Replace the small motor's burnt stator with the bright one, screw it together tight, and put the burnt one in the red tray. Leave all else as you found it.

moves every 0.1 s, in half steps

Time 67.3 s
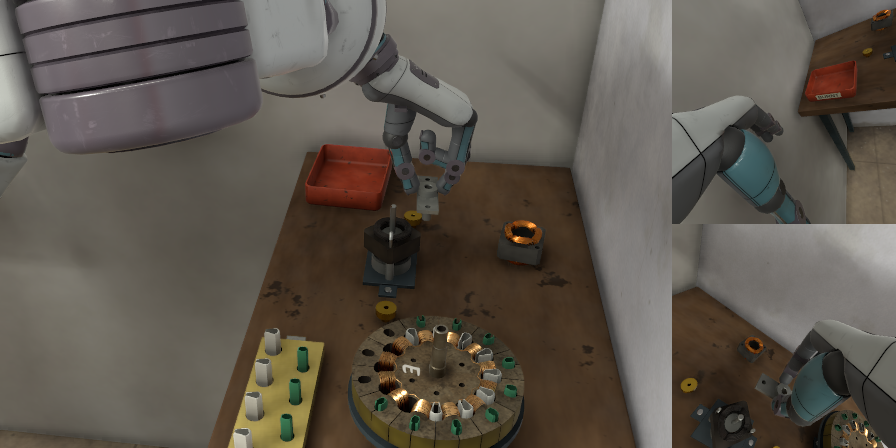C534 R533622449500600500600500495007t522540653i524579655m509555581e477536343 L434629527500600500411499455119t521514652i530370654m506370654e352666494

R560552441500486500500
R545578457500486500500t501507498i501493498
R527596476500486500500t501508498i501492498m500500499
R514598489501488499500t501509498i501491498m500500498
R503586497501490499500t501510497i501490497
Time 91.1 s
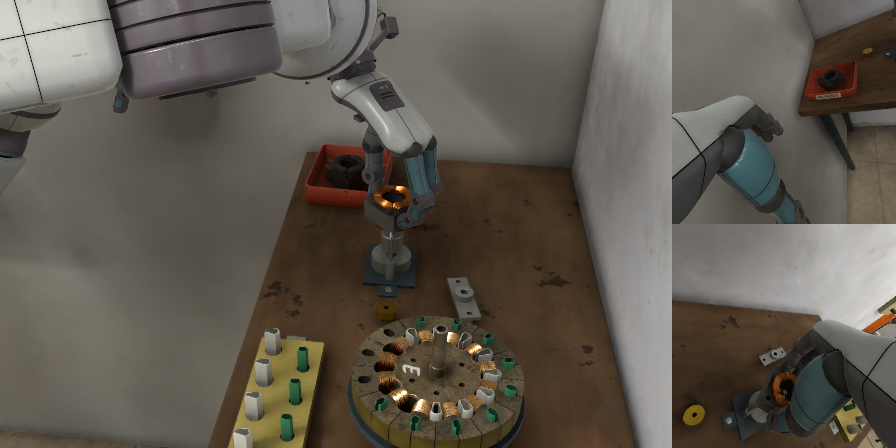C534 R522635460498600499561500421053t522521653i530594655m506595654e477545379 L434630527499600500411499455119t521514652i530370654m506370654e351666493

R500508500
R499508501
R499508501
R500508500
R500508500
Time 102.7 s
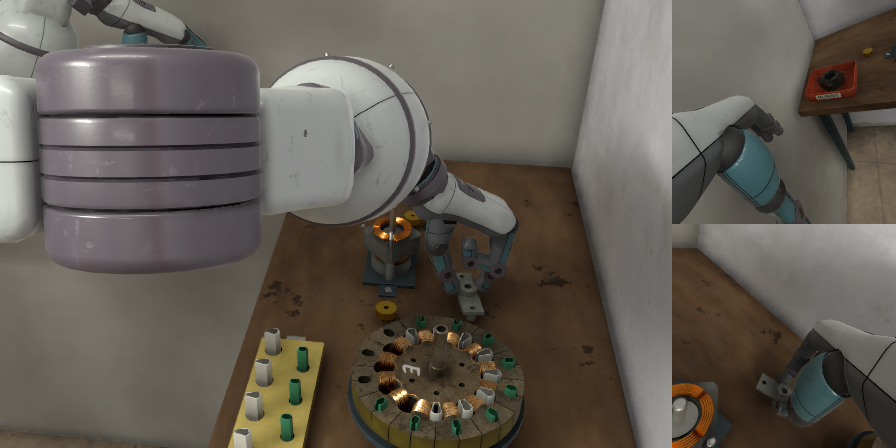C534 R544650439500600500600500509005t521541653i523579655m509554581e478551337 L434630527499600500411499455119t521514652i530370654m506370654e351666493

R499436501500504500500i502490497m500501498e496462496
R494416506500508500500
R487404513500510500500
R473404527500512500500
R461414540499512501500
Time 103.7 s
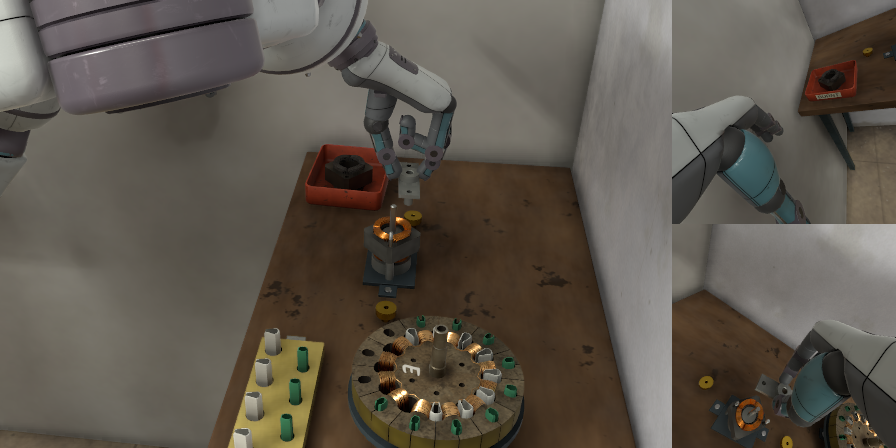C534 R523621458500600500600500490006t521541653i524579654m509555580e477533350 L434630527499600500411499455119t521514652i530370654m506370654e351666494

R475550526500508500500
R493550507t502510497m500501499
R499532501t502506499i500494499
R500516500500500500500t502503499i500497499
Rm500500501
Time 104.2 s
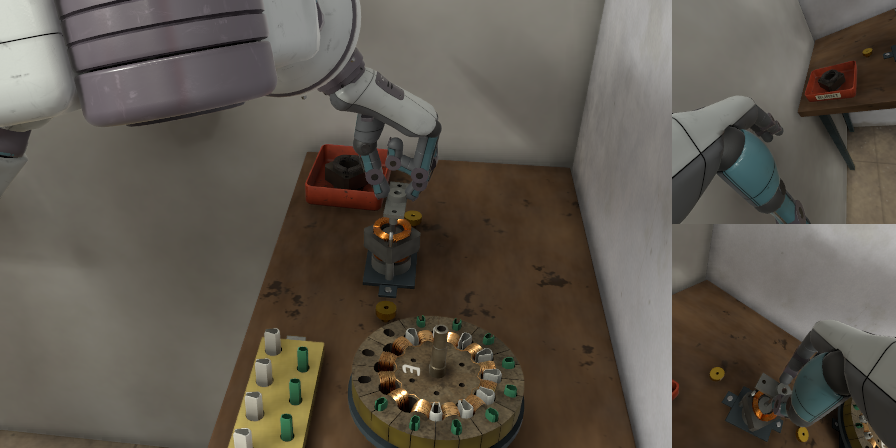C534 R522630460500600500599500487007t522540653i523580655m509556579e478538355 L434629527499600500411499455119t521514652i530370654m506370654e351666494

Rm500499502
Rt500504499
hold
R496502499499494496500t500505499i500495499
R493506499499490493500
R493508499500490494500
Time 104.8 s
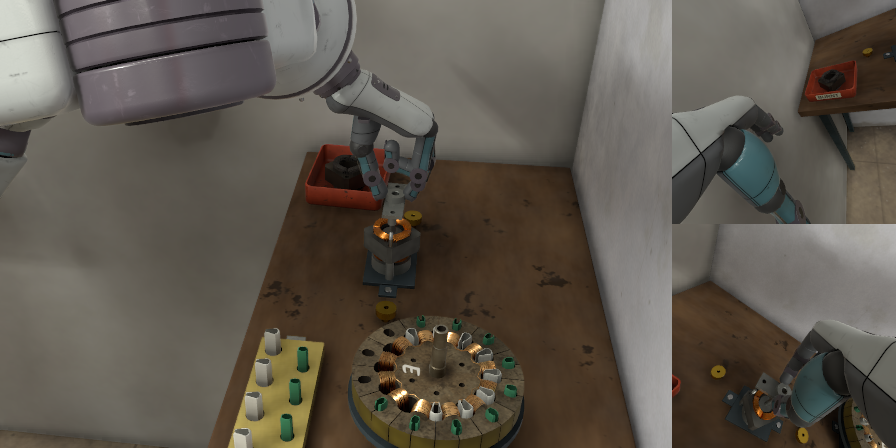C534 R521630460502600499600498491007t522540653i523580654m509555581e478538355 L434630527499600500411499455119t521514652i530370654m506370654e351666494

R497510500500494497500m500500499
R500510500t500505499i501494499m500501499
R500512500t500506499
R500512500m500501499
R499514499i501493498e500500503
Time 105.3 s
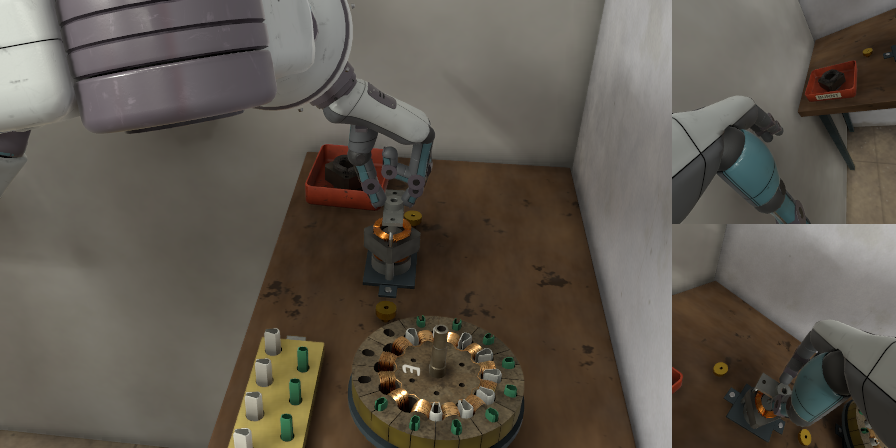C534 R521633460504600499600496494007t522541653i523579655m509556579e478539355 L434630527499600500411499455119t521514652i530370654m506370654e351666494

R500512500t501507498
R500510500i501492498
R500514500t500508498
R501514499
R500512500i501492498
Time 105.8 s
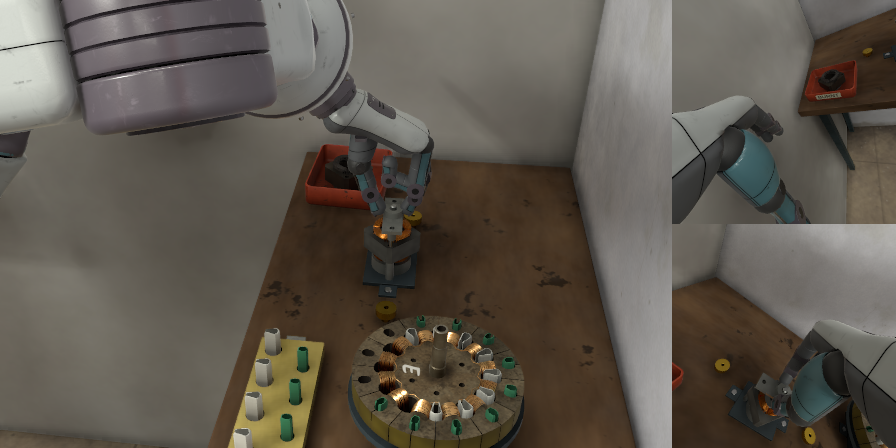C534 R521636460504600499600496493007t522541653i523579655m509556579e479540356 L434630527499600500411499455119t521514652i530370654m506370654e351666493

R500510500
R499512499t500509498i501491498
R500512500t501510497i502490497
R500510500
R500508500
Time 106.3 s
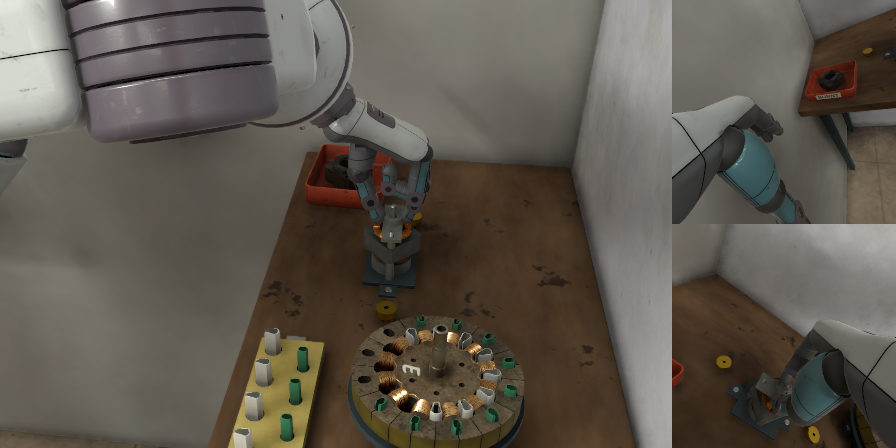C534 R521639460504600499600496494006t522541653i524579654m509556579e479542356 L434629527499600500411499455119t521514652i530370654m506370654e351666494

Rt500510497i501490497
R500504500t500511497i501489497
hold
hold
R500500500
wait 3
Rt500509498i501491498
Rt500504499i500496499
Rt500499500i500500499
Ri500501500
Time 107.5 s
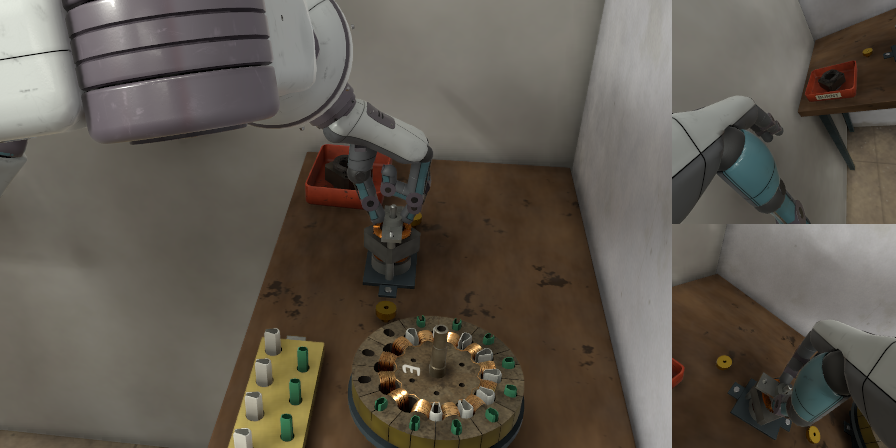C534 R521639460504600499600496493007t522540653i523580654m509556579e479542356 L434629527499600500411499455119t521514652i530370654m506370654e351666494

Rt500499500
Rt500499500i500501500
Rt500498500i500502500
Rt500492500i499506500m500499503
Rt500491500i499507500m500498508
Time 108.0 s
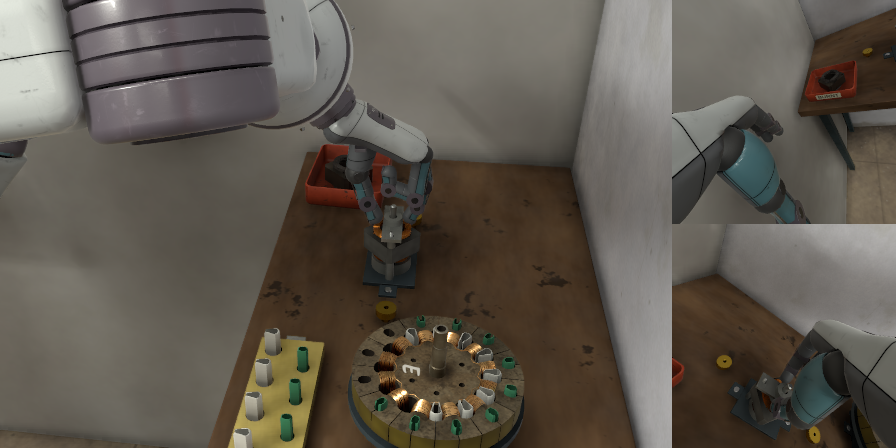C534 R521639460504600499600496494015t522535653i523584654m509556580e479542356 L434629527499600500411499455119t521514652i530370654m506370654e351666494

Rt500493500i499504500m500498509
Rm500499509
R500492500i500499500m500500503
R500480500t500498500i500501500m500500503
R500462500500496500500m500500503
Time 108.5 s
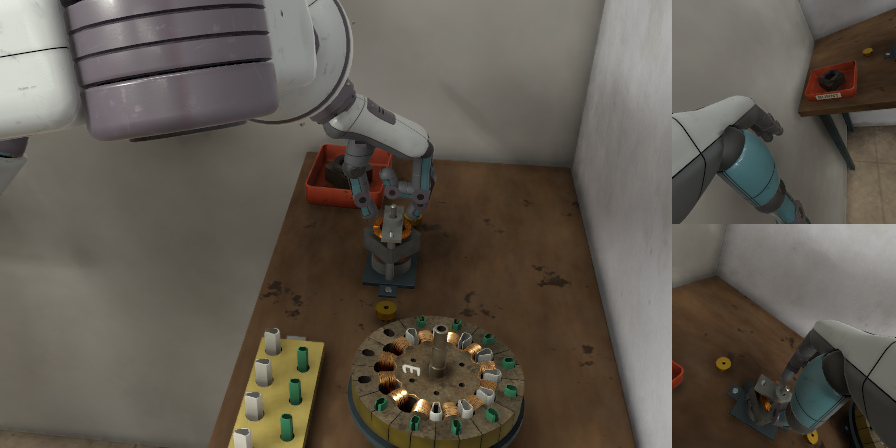C534 R521638460504600499600496494020t521530653i522587654m509554590e479541356 L434630527499600500411499455119t521514652i530370654m506370654e351666494

R501446501500492500500t500498500
R510438524500486500500m500501502
R520442551500480503500
R532466579500474503500
R538498593500472503500
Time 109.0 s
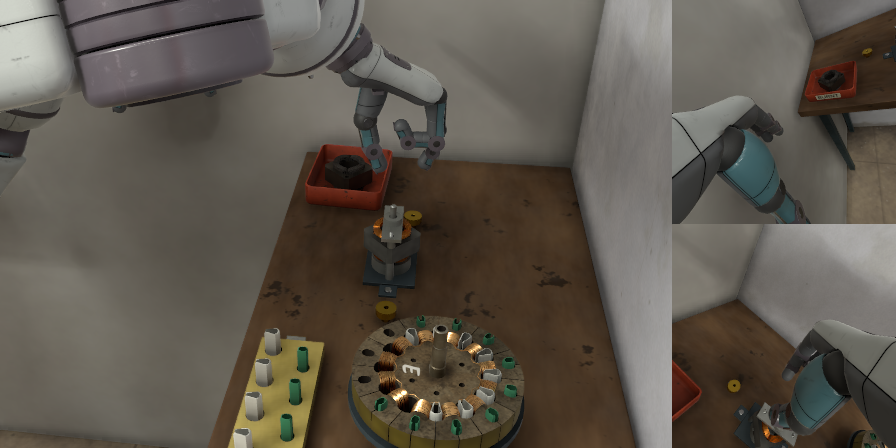C534 R524624469503600500600497508023t521528653i522588654m509554593e478536358 L434629527500600500411499455119t521514652i530370654m506370654e351666493

R535540587500472503500e504534568
R529566573501470501500e503544557
R519584546501472501500
R510584524501476501500
R503574506503484500500
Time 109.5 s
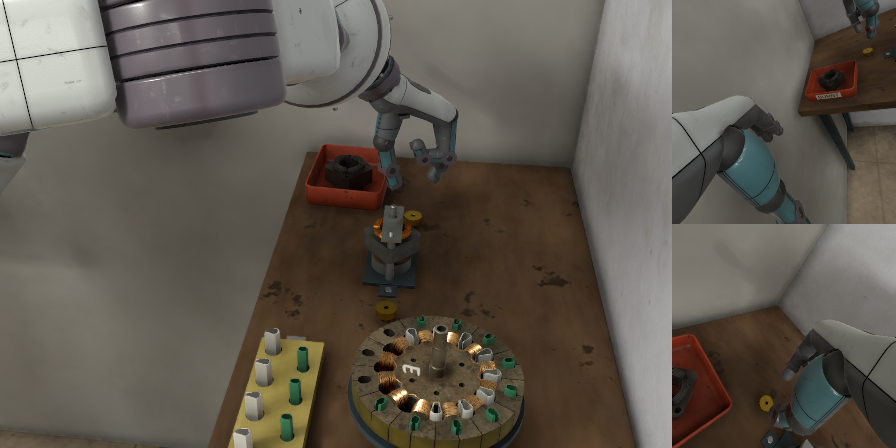C534 R531640485500600499595501532023t521528653i522589654m509554593e479547371 L434630527499600500411499455119t521514652i530370654m506370654e351666493

R500550500503490500500
R500524497
hold
hold
R500502500
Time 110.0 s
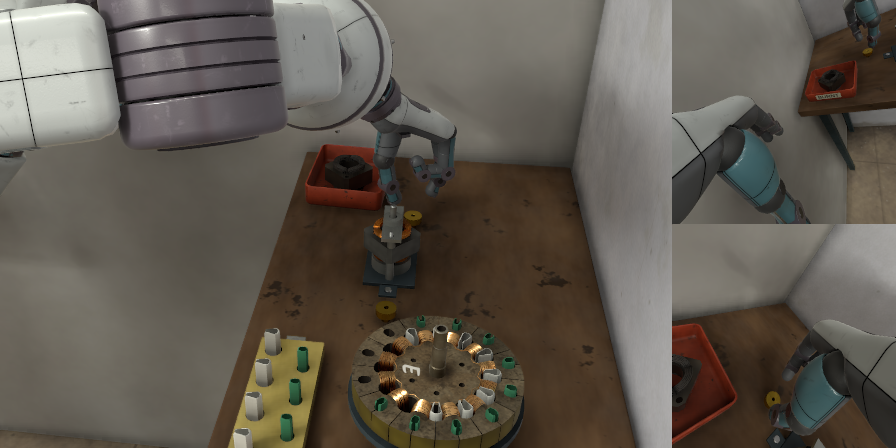C534 R531646485500600500593500536023t521528653i522589654m509554593e479551371 L434629527499600500411499455119t521514652i530370654m506370654e351666493

hold
hold
R501512499t500502500i500499500
R501524499
R501534499t500507499i500494499m500500498
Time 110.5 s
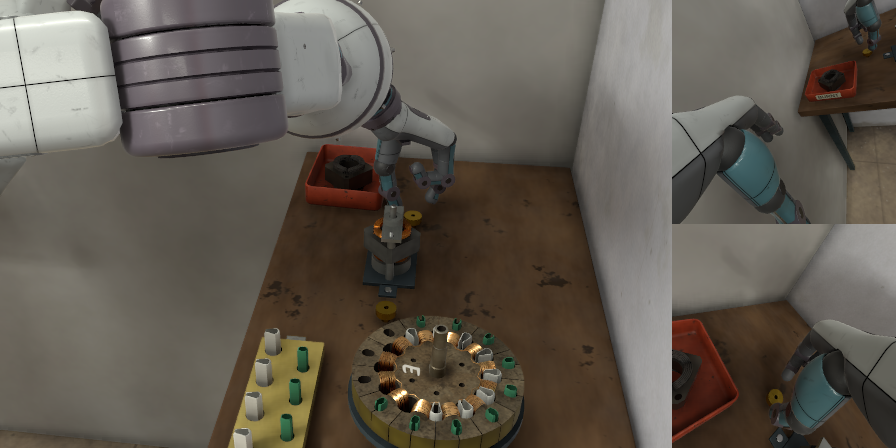C534 R531650485500600500593500536021t522530653i522588654m509554593e479552371 L434630527499600500411499455119t521514652i530370654m506370654e351666493

R503534500t500501500i500499500m499500500
R501532499t500503500i500498500
R500526500t501506499i501494499m500500498
R499514501t500499500i500501500m500500501
Rt500496501i500502501
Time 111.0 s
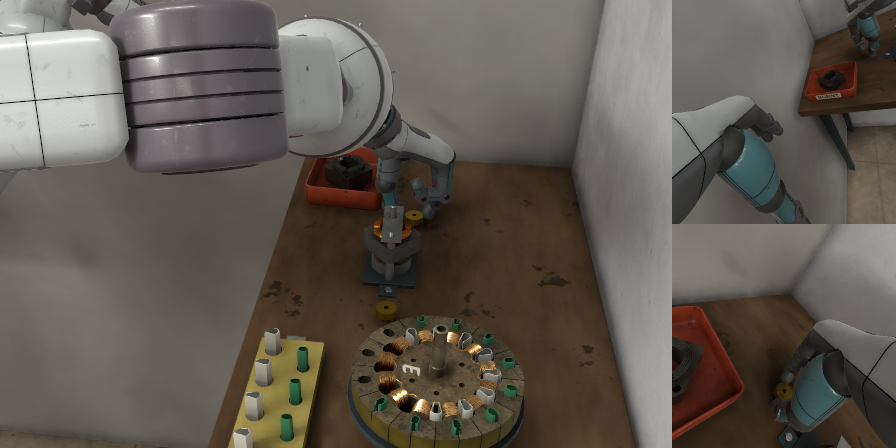C534 R531656485500600500593500536014t522534652i523584654m508554592e479557372 L434629527499600500411499455119t521514652i530370654m506370654e351666493

R500500500i499504501
Rt500500501i500501501
Rt500505500i500496500
Rt500507500i500495500
Rt500506500i501494500
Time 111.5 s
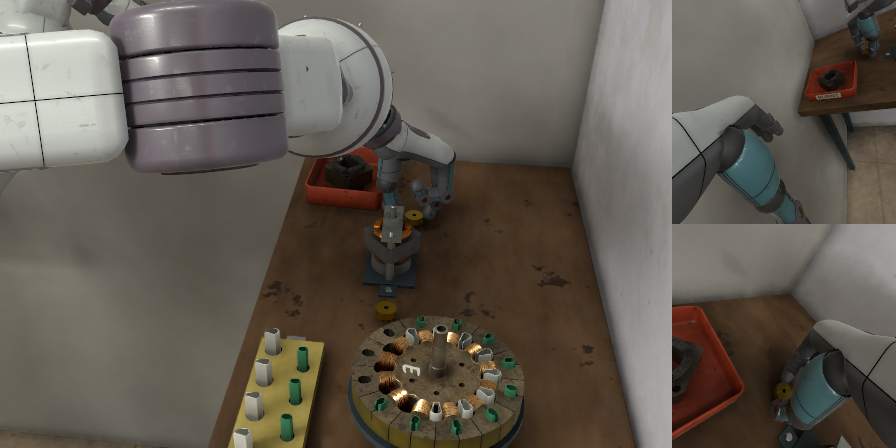C534 R531656485500600500593500536013t522536654i523583655m508554593e479557372 L434630527499600500411499455119t521514652i530370654m506370654e351666493

Rt500505500i501494500
Rt500505500i501494500
Rt500503499i500497499
Rt501508498i501493498m500500497
Rt501513496i501488496m500499496
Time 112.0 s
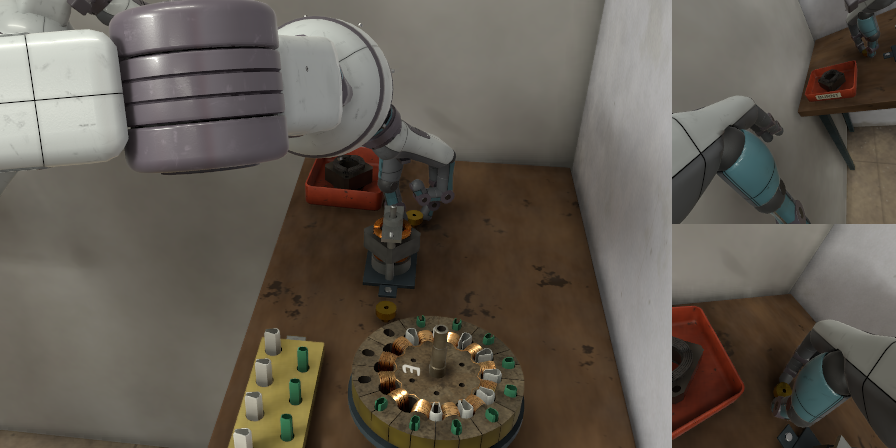C534 R531656485500600500593500536009t522538654i524580655m508554592e479557372 L434630527499600500411499455119t521514652i530370654m506370654e351666493

Rt502514496i502486496
Rt501515496i502485496m500500496
Rt502514496i502486496m500500496
Rm500500496
Rm500500496
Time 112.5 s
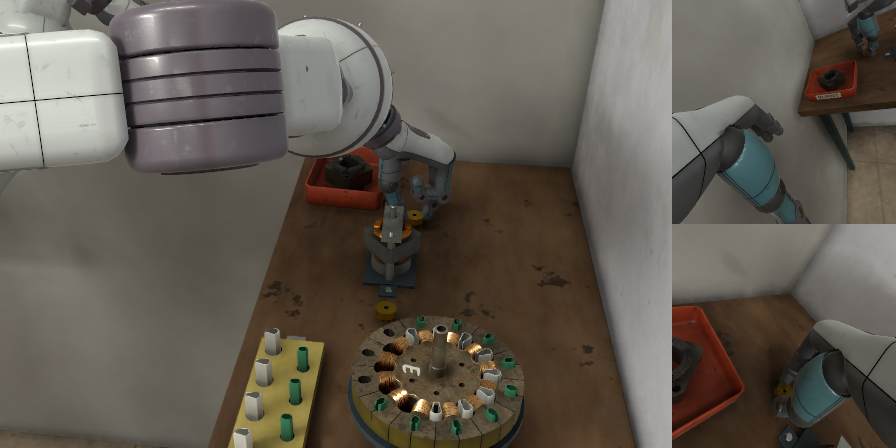C534 R531656485500600500593500536007t521539653i523579655m508554586e479557372 L434629527499600500411499455119t521514652i530370654m506370654e351666493

hold
R500498500m500500496
R500488500
R500476500m500500496
R500456500500494500500
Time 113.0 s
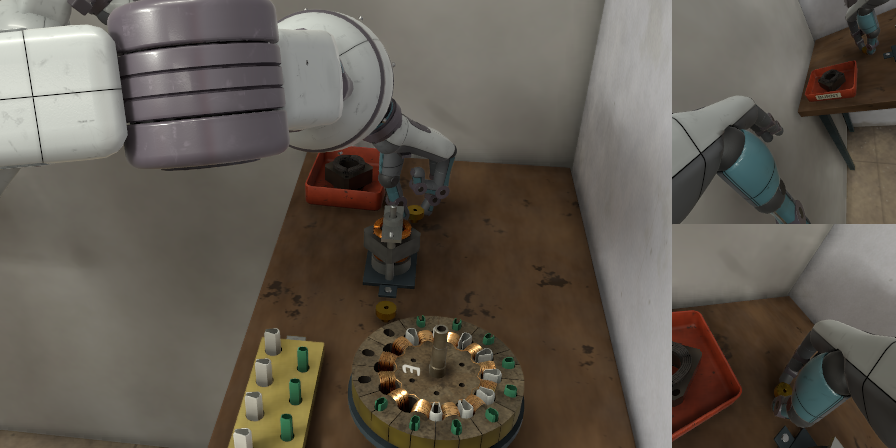C534 R531654485500600500593500536007t521539653i523579655m509554581e479555372 L434630527499600500411499455119t521514652i530370654m506370654e351666493

R500440500500488500500m500501498e500460483
R500418500500482500500
R497406494500480500500
R493402482500476500500
R484412465499472501500
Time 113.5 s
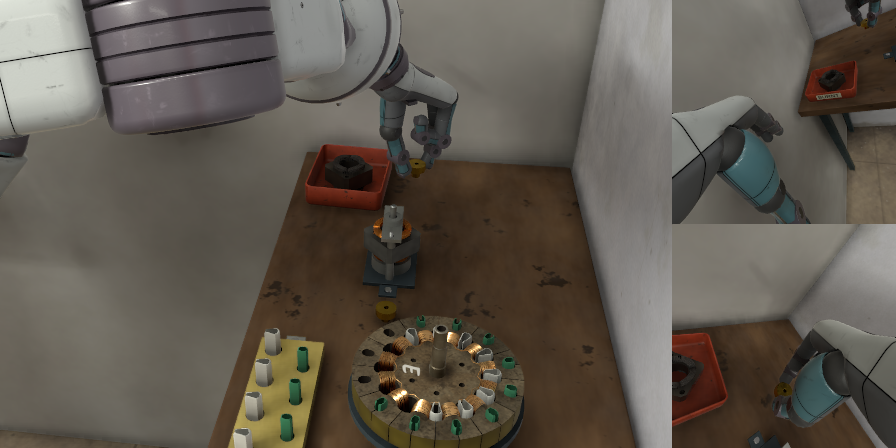C534 R530631483501600500585499552007t521539653i523579655m509555579e479544364 L434630527500600499411499455119t521514652i530370654m506370654e352666494

R472430442500470503500
R465454427500472503500e493474401
R468498432501474501500e493490415
R477530452500478503500e497512441
R487550476500484503500e501524470
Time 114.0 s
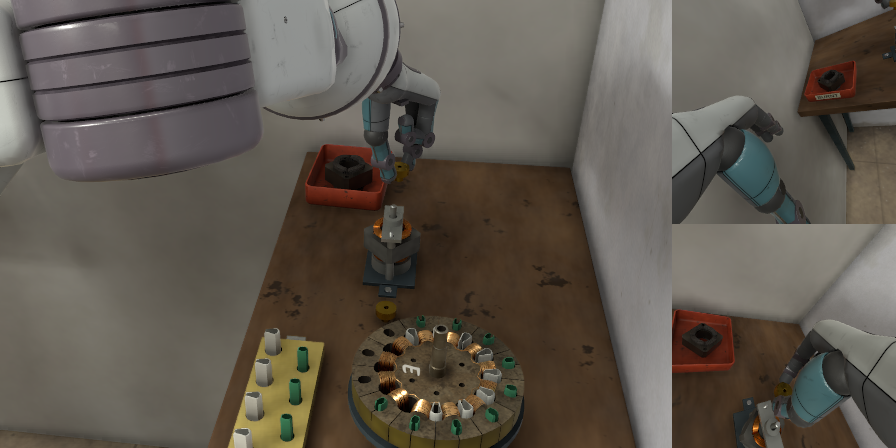C534 R523627468500600500571500570007t521539653i523579655m509555579e478539343 L434629526500600500411499455119t521514652i530370654m506370654e351666493

R497542494
R500536500499498501500
R500522500
R499512499
R499506499
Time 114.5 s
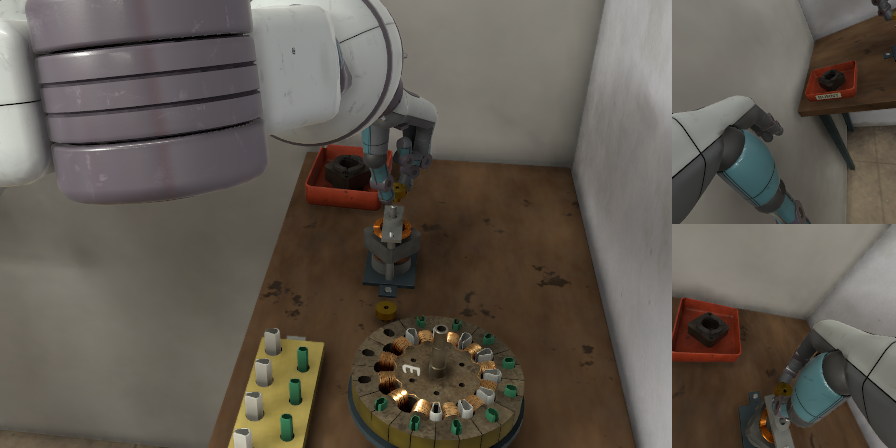C534 R523634468500600500570500571007t521539653i523579655m509555579e478543343 L434629527499600500411499455119t521514652i530370654m506370654e351666494

Rt504514496m500501500
hold
hold
R499504499
R496508496
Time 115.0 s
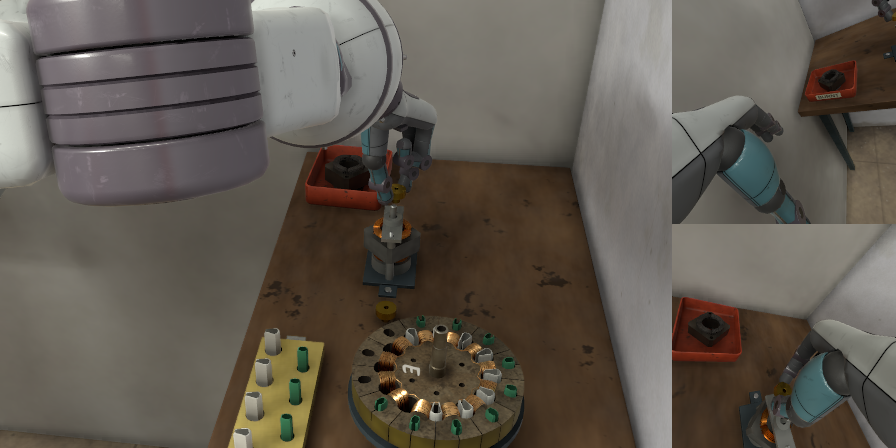C534 R522634468500600500570500571008t522539653i523579655m509556579e478543343 L434629527499600500411499455119t521514652i530370654m506370654e351666494

R496510496
R499508499
R500508500
R500508500500504500500
R500506500500532500500e503516508
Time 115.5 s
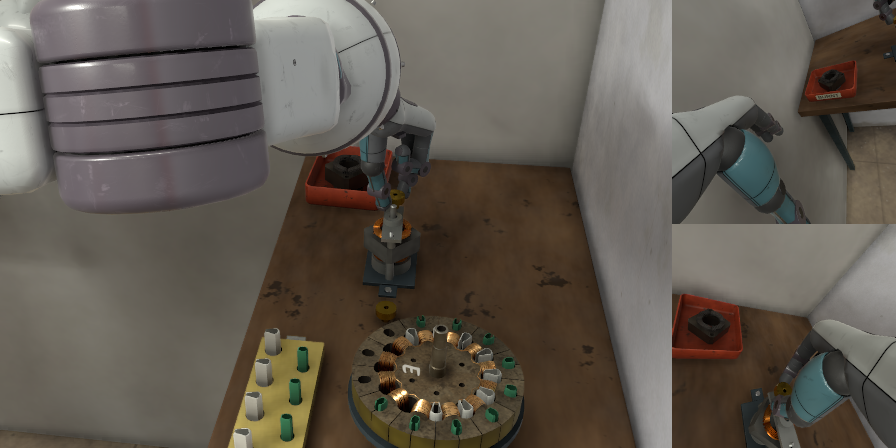C534 R522636468500600500571500571008t523539653i523579655m509556579e479545343 L434629527499600500411499455119t521514652i530370654m506370654e351666494

R500504500500564500500
R499504501499586499500
R499504501499594499500
R500504503499596499500t500514496e502500589
R500502503497598497500
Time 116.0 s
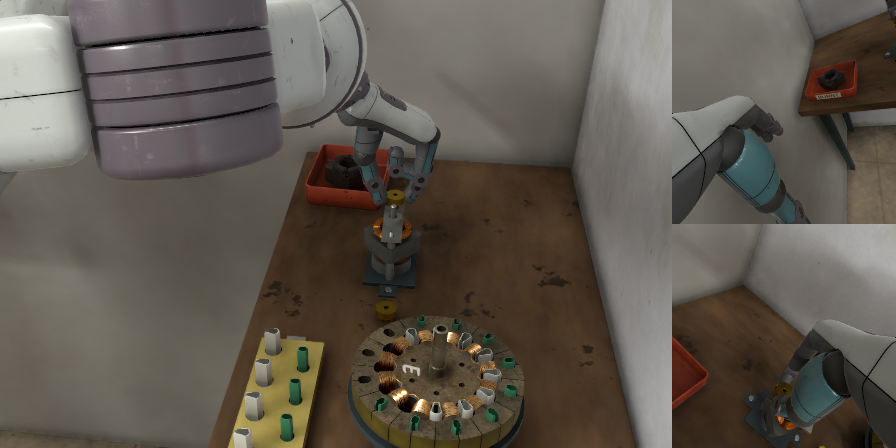C534 R522636468499600502600501500008t522539653i523579655m509556579e480547355 L434629527499600500411499455119t521514652i530370654m506370654e351666494

R499502501496598499500
R499502501496598499500
R499502501497598500500
R499502501497598500500
R499500501497572500500
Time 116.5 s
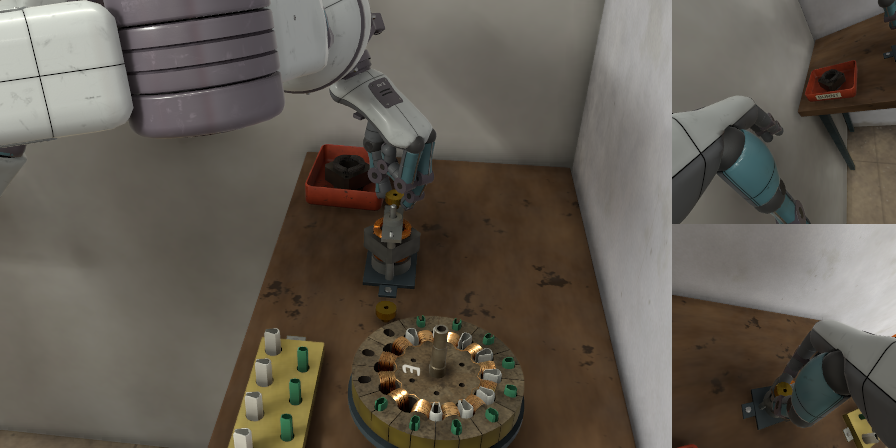C534 R522636468500600501565501424007t521540653i523579655m509556579e478552379 L434630527499600500411499455119t521514652i530370654m506370654e351666493

R499496501
R497494500497508500500t504513496
R497492500t504512497i502488497
Rt503513496i502486496
R499492501
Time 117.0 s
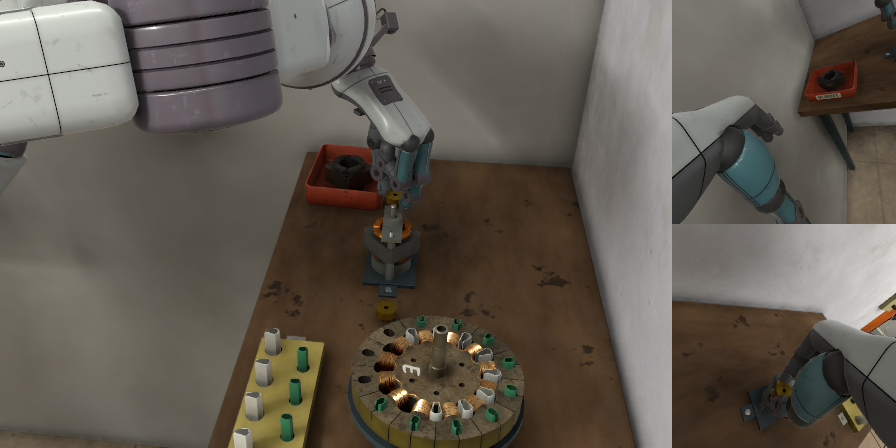C534 R522636468500600500560500420008t522540653i523579655m509556579e477554384 L434630527499600500411499455119t521514652i530370654m506370654e351666493

hold
hold
R499498499
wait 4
R500498500
hold
hold
hold
Rt501508498i501491498
Rt500501500i500499500
Rt500499500i500501500
R499500499
Rt500499500i500501500
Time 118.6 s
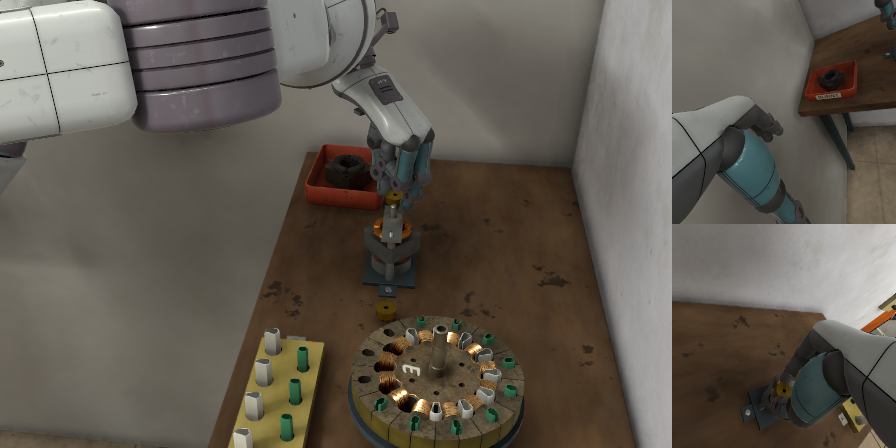C534 R522636468500600500560500420011t522538653i523581655m509556579e477554384 L434630527499600500411499455119t521514652i530370654m506370654e351666493

hold
Rt500497500i499504500
Rt500496500
Ri500502500m500500501
Rm500499506
R500498500500484500500t500499500m500498509
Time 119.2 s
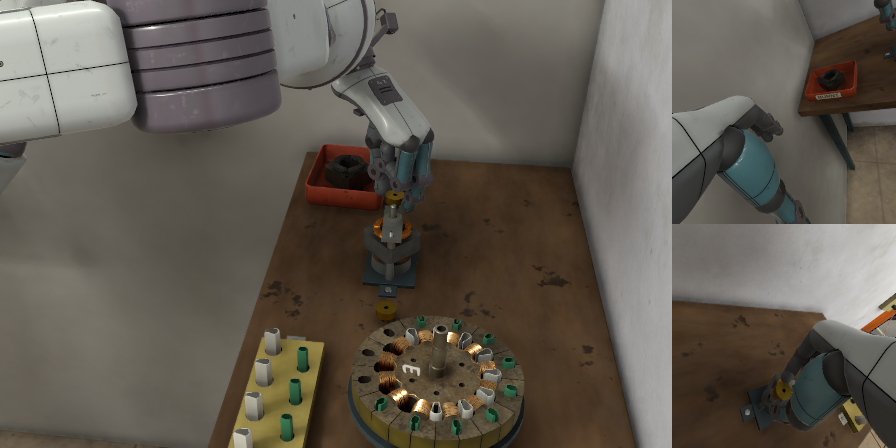C534 R522636468500600500560500420016t522533653i523584655m509555580e477554384 L434630527499600500411499455119t521514652i530370654m506370654e351666493

R501498501500442500500t500499500m500498509
R500498500500406500500m500498505
R499500496501390501500m500499504
R490500490501402501500m500500503
R471500478503442500500
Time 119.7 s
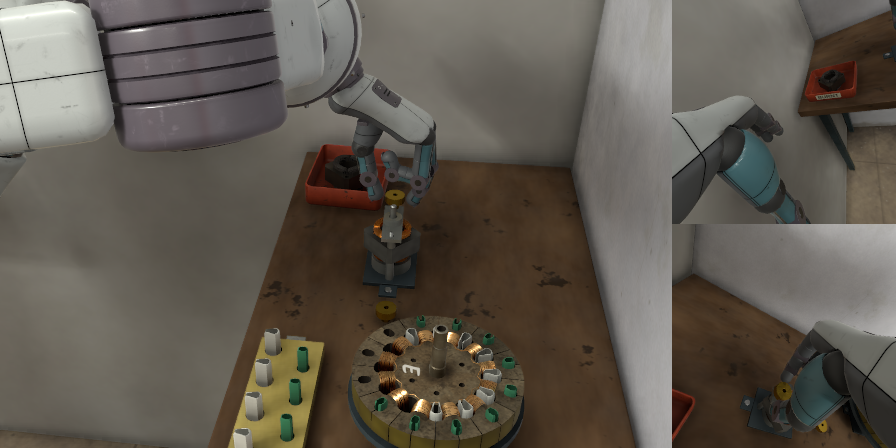C534 R522636467500600499598500479015t522533653i523584655m509553590e479548365 L434629527500600500411499455119t521514652i530370654m506370654e351666493

R477498472m500501502
R525498477m500501502
R557500494i500497499
R533502518m500501501
R502502538
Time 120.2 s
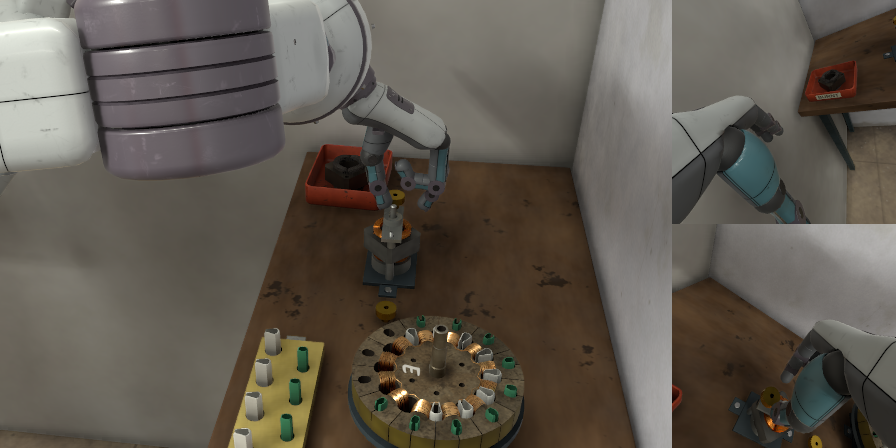C534 R525636464500600500599500487019t519530653i523584655m509554593e480548359 L434629527499600500411499455119t521514652i530370654m506370654e351666493

R508500547e498498548
R509500542
R471500530t503506499
R445502508
R467498479t500501500
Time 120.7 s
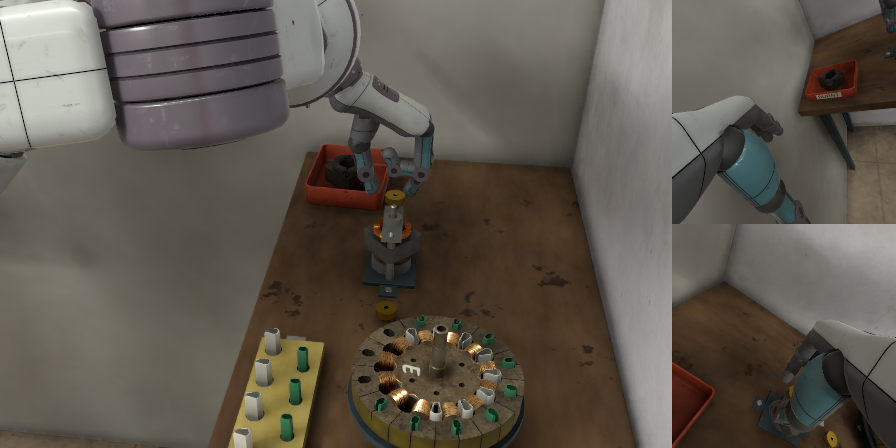C534 R520636473500600500599500488016t522533653i523584655m509554593e479548366 L434630527499600499411499455119t521514652i530370654m506370654e351666493

R498496459t499499500
R492500453
R491502458
R528502471i500494499
R555500492i500494499
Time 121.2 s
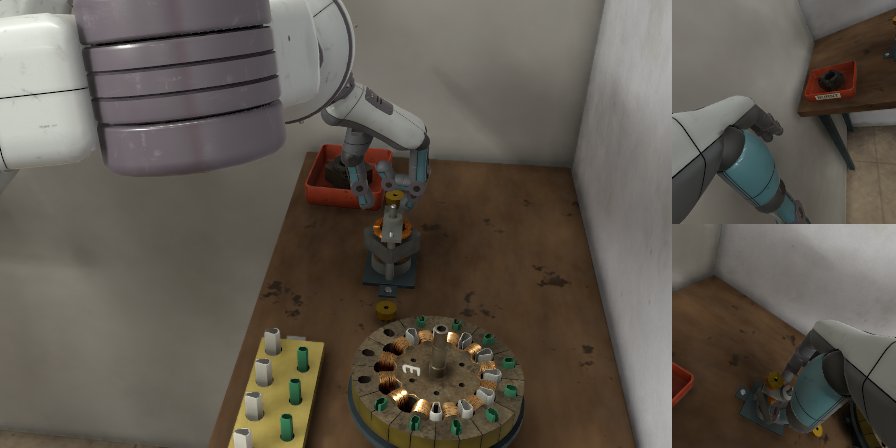C534 R521636463500600500599500487017t521532653i523584655m509554593e480547357 L434629526500600500411499455119t521514652i530370654m506370654e351666493

R533500521i500499500
R502502541
R508500547
R509500540t504504500
R471500527t503505500
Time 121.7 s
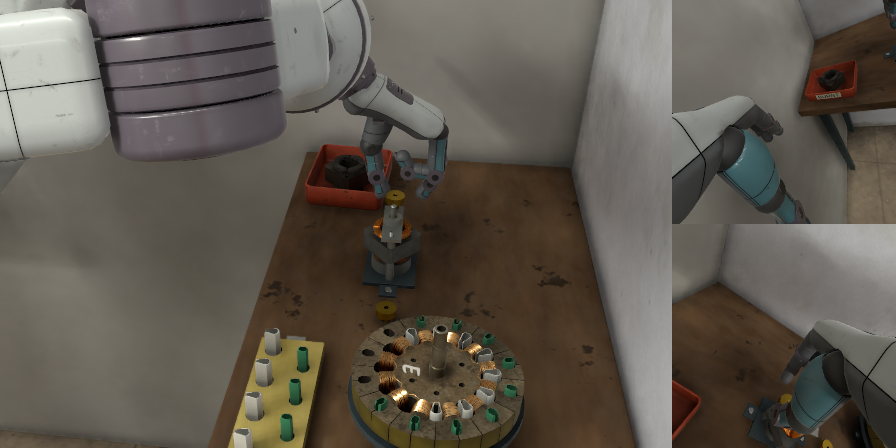C534 R526636471500600500599500487019t521530653i523583655m509554593e479549365 L434629527499600500411499455119t521514652i530370654m506370654e351666493

R445502508e499488507
R469500481t500501500
R497498460t499499500
R491500452t499499500
R491502458
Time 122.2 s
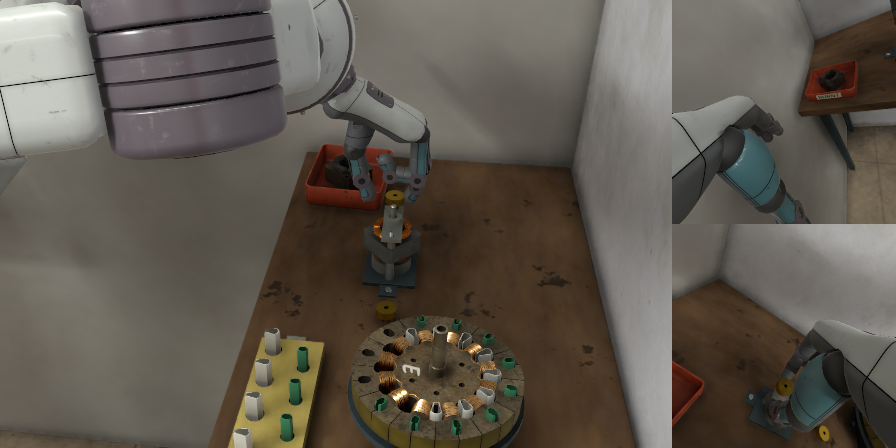C534 R520636467501600500599499487019t522532653i522589655m509554593e480547360 L434630527499600499411499455119t521514652i530370654m506370654e351666493

R528500471i500494499
R555498492i500495499
R533500521i500499500
R503504540
R509502545t503502500
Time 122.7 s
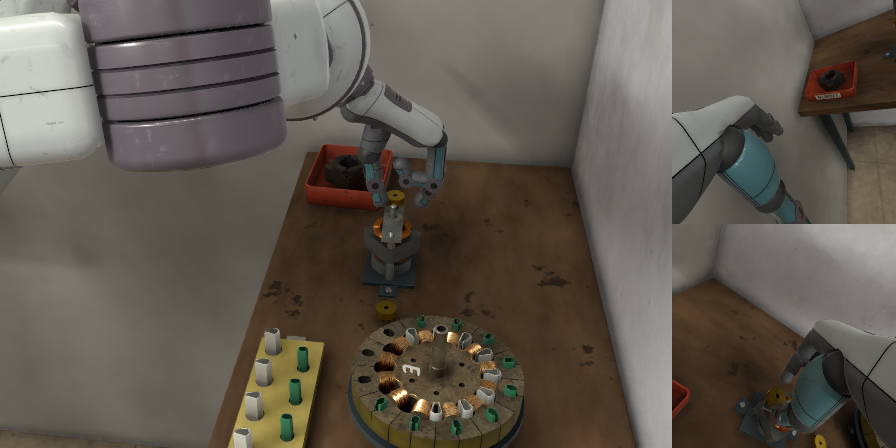C534 R525636467500600500599500488020t518529654i523583655m509554593e480548361 L434629527499600500411499455119t521514652i530370654m506370654e351666493

R509500540t504504499
R471500527t503506499
R444500509
R467498482t500501500
R497498460t499499500
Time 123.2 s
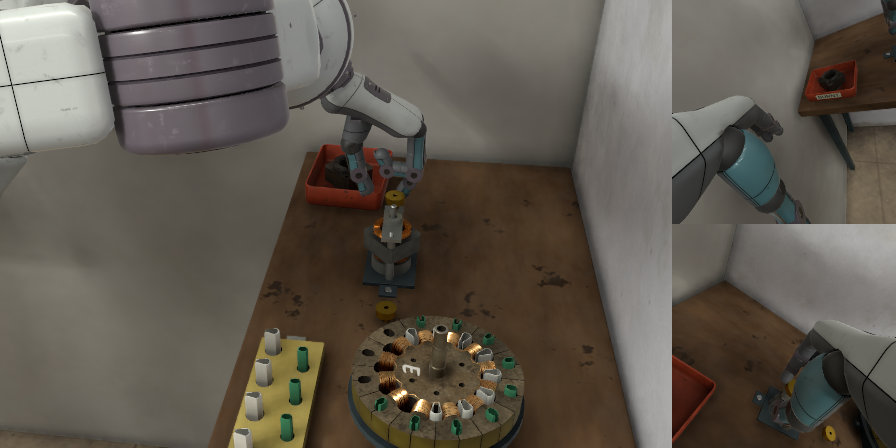C534 R519636472500600500599500487016t522533653i523584655m509554593e479548365 L434630527499600500411499455119t521514652i530370654m506370654e351666493

R491502452
R491502458e500488463
R528502471i500493499
R555498492
R533504518i500499500
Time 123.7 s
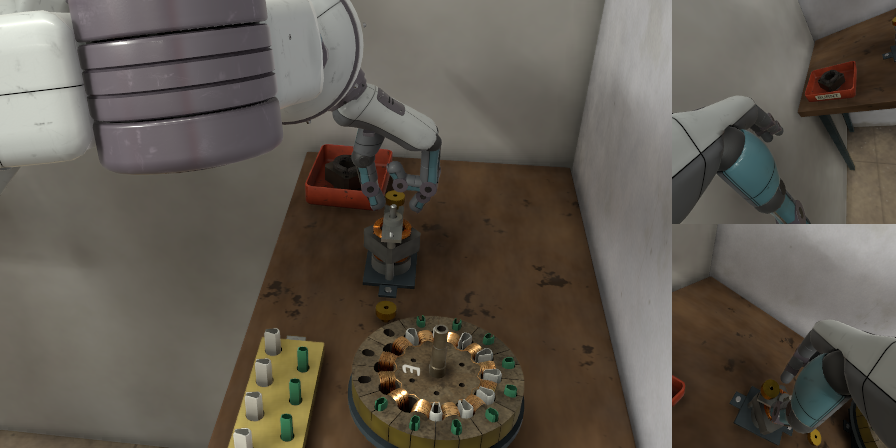C534 R524636463500600500599500487016t521532653i523583655m509554593e480547358 L434629526500600500411499455119t521514652i530370654m506370654e351666493

R505502541i500501500
R510500547t503502500
R508498541t504504500
R471500527t503506500
R443502506
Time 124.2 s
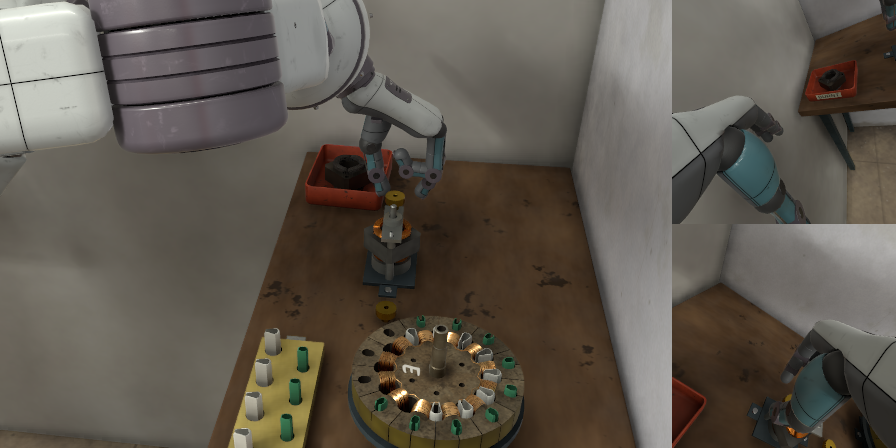C534 R524636472500600500599500487017t522532653i523584655m509554593e479548366 L434630527499600500411499455119t521514652i530370654m506370654e351666493

R467500479t500501500
R497498460t499499500
R492500453
R491502458i499495499
R528500471i500493499
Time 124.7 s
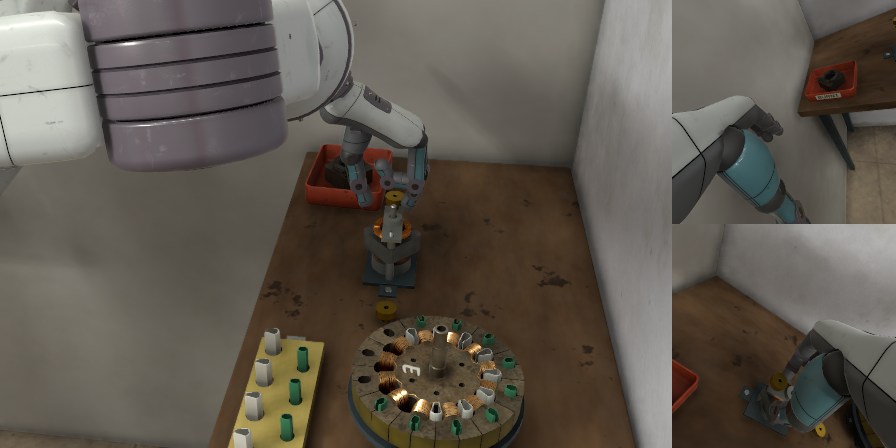C534 R519636464500600500599500487018t521532653i522587655m509554593e480547358 L435630527499600500411499455119t521514652i530370654m506370654e351666493

R555500492i500494499
R533502521i500499500
R505504541i500501500
R509500548t503502500e498498548
R509500540
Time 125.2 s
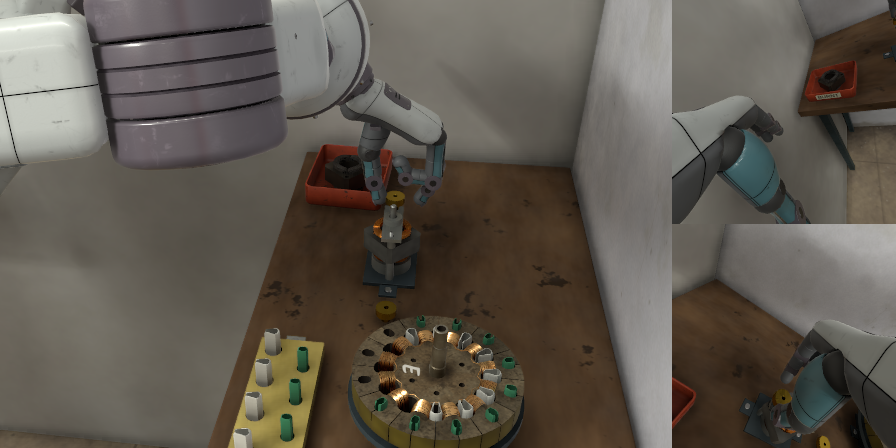C534 R525637468500600500599500487020t519528654i523583655m509554593e480549363 L434629527499600500411499455119t521514652i530370654m506370654e351666493

R471498527t503506499
R443500506
R466498481t500501500
R497498460
R492502453t499499500
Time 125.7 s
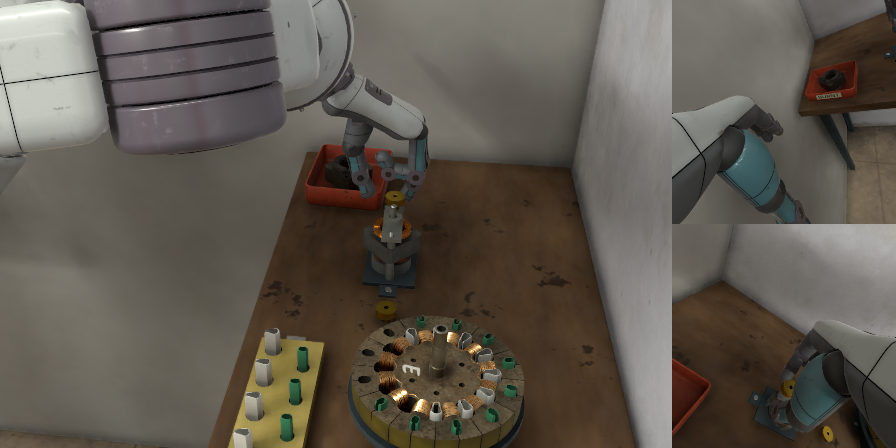C534 R520636469501600500599499487018t522533653i523588655m509554593e479547363 L434630527500600499411499455119t521514652i530370654m506370654e351666493

R491504458
R529502470i500493499
R555498492
R533500521i500499500
R502504541
